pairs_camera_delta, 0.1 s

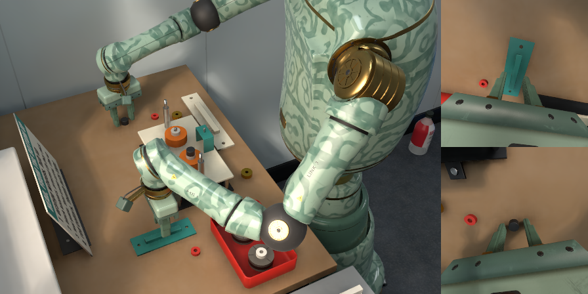R -276 -81 1590, 0 70 71, -81 42 -42, 38. L -134 178 1277, 0 72 69, -43 -62 65, 34. Base. Camera 1059, 0 -72 -69

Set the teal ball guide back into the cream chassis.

R: position x=+0 y=+0 z=+1 rotation rx=-1.0 ry=-0.4 rz=-1.2 | L: position x=+0 y=+0 z=+0 | base forward=+0 left=+0 turn_left=+0.0
